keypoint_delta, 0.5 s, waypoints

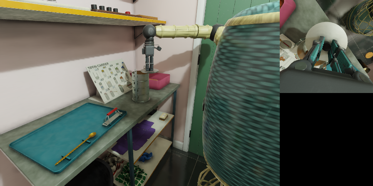R 61 216 1018, 0 100 0, 1 0 -100, 23. Base. Camera 471, -1 37 93, 100 3 0

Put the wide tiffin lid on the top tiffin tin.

R442506532500500490500500513 B500500500
